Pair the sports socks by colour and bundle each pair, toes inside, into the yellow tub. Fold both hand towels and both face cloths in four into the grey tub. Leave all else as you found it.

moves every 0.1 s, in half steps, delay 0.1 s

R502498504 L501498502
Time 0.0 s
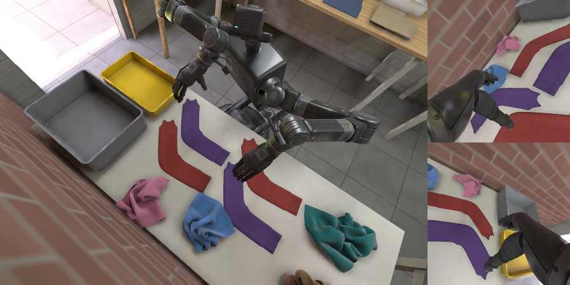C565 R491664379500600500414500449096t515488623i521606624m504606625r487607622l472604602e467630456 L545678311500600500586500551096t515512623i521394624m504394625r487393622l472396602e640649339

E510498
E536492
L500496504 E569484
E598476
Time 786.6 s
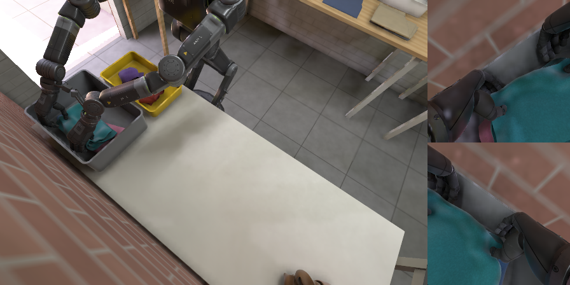C565 R345705365504599485445490417034t515520624i521569625m504569625r487570622l473572609e381632463 L378705342485599500563510577036t513481624i521430625m504430625r488429621l473428609e474644387

R500484500491500505500t501503500i500501500m500503500 L501484499493500507500t501500500
R501480501494500505500t501504500 L503484500494500505500t502496500i500502500m500501500r500504500l500504500
R504480504496500504500 L504480502494500505500t502488499i499505499m500503500r500506500l499506500
R504476504496500504500 L504478502496500504500t502482497i499508498m500505499
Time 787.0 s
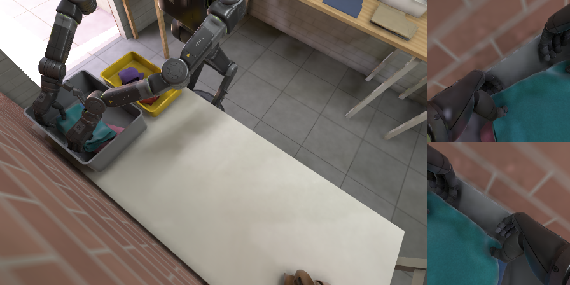C565 R345702364501598479445483418035t515521624i521571625m504571625r487572622l473574609e379629464 L378702340480598494562517576037t514481624i521429625m504429625r488429621l473427609e477645385

R504474504497500503500 L506474500497500503500t502484497i500508498m500505499r500504500l500504500
R504468504496500501500 L504470502497502503500t500506501i500495501m500497500r500495500l500495500
R503466506496500501500t500499500i500501500r500501500l500501500 L504466502497500503500t499513503i500491502m500494501r500493500l500493500
R502460511497500503500 L510460502497500503500m500495501
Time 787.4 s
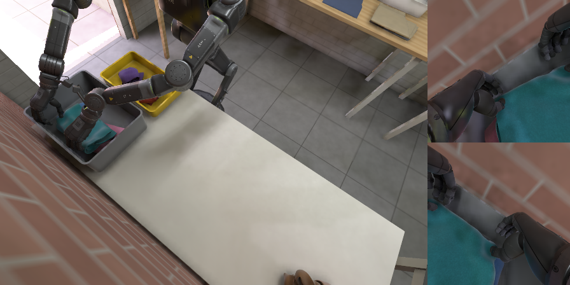C565 R345697364499597476446479419035t515522624i521571625m504572625r487572622l473574609e376625466 L378697340478597491562521576017t516466622i521436624m504433624r488434622l472432609e481645382

R506456519t500498500i500502500m500501500r500501500l500502500 L515452508
R508446527499500501500r500501500e475456535 L526446511499500501500t500502500i500498500m500499500r500498500l500498500
R512442538499500501500t500498500i500502500m500502500r500502500l500502500e471452545 L534442518497500503500m500498500e540484467
R513442545499500501500e471456555 L541442519t500502500i500498500m500498500r500498500l500498500
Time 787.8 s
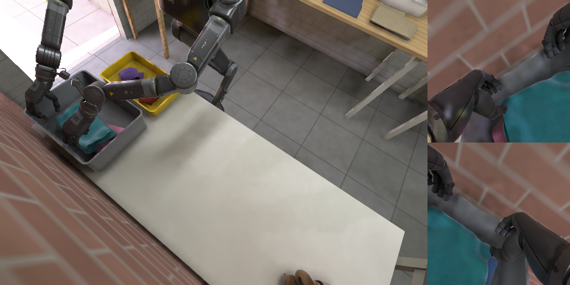C565 R345689368497597474446477419037t515520624i521573625m504573625r487573622l472575609e371618472 L381688341476597490562523575036t515479625i521428625m504428625r488427621l472425609e486643378

R514446546499500501500t500498500i500502500m500502500r500502500l500502500e474466558 L543446521t500502500i500498500m500498500r500498500l500498500
R514450546497500500500e477470553 L546452521500500503500t500502500m500498500
R516458545497498500500t500498500i500502500m500502500r500502500l500502500 L547456520t500502500i500498500m500498500r500498500l500498500
R517460549497498500500 L553460520500502503500t500502500
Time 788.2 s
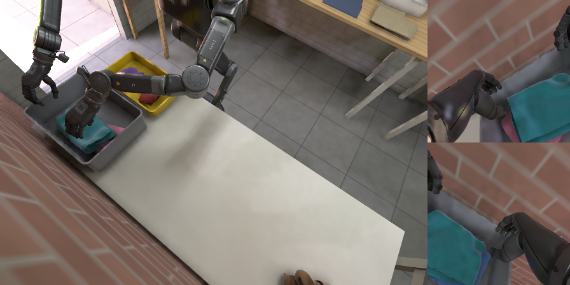C565 R347677377496596472446475420041t515519624i521575625m504575625r487576622l472577609e365610484 L389677346475596488561526575040t515481624i521425625m504425625r488425622l472423609e496640372

R518460551497498500500t500498500i500502500m500502500r500502500l500502500 L556458520500502503500t500503500i500498500m500498500r500498500l500498500
R520462555496500498500 L563464522501502504500
R524464557495498497500t500498500i500502500m500502500r500502500l500502500 L567464524501502504500t501502500i500498500m500498500r500498500l500498500
R525466561496498496500e491486567 L572468524501502504500
